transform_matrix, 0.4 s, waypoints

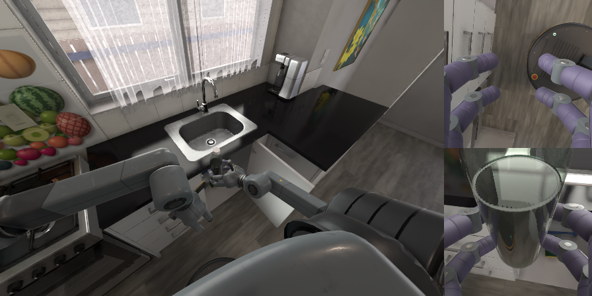R 546 -215 935, 83 32 -45, 36 -93 0, 51, tips 22 -35 175, 22 35 175, -22 37 175, -22 -36 175. L 348 -40 1029, 12 -12 -99, -94 -35 -7, 44, tips 22 32 176, 22 -32 176, -22 -31 176, -22 32 176. Camera 122 -36 1592, 62 -31 -72, -45 -89 0
right matrix: 0.423 0.359 0.832 0.546 0.161 -0.933 0.321 -0.215 0.892 -0.002 -0.452 0.935; gripper: 0.051; thumb: 0.022 -0.035 0.175; index: 0.022 0.035 0.175; middle: -0.022 0.037 0.175; ring: -0.022 -0.036 0.175
left matrix: 0.334 -0.935 0.119 0.348 -0.930 -0.347 -0.120 -0.040 0.153 -0.071 -0.986 1.029; gripper: 0.044; thumb: 0.022 0.032 0.176; index: 0.022 -0.032 0.176; middle: -0.022 -0.031 0.176; ring: -0.022 0.032 0.176

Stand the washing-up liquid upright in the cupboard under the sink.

right matrix: 0.422 0.359 0.832 0.546 0.161 -0.933 0.321 -0.215 0.892 -0.002 -0.452 0.831; gripper: 0.037; thumb: 0.021 -0.015 0.169; index: 0.023 0.006 0.167; middle: -0.021 0.004 0.164; ring: -0.021 -0.004 0.164
left matrix: 0.334 -0.935 0.119 0.348 -0.930 -0.347 -0.119 -0.039 0.152 -0.071 -0.986 0.923; middle: -0.022 -0.032 0.176
